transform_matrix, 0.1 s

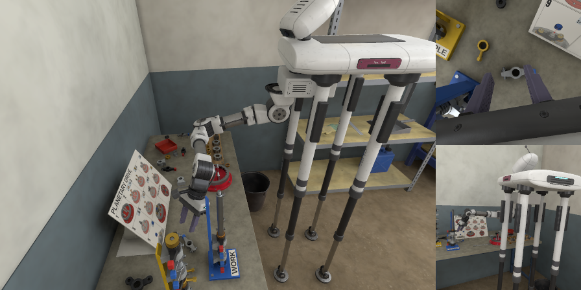R 609 467 139, 29 33 -90, 76 -65 0, 46. Base. Camera 434 1014 845, 8 -84 -54, -100 -7 -3
matrix: 0.588 0.756 0.287 0.609 0.681 -0.655 0.329 0.467 0.436 0.002 -0.900 0.139; gripper: 0.046
base: 0.000 0.000 0.000

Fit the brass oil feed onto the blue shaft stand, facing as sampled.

matrix: 0.594 0.783 0.185 0.621 0.748 -0.622 0.234 0.497 0.298 -0.001 -0.955 0.111
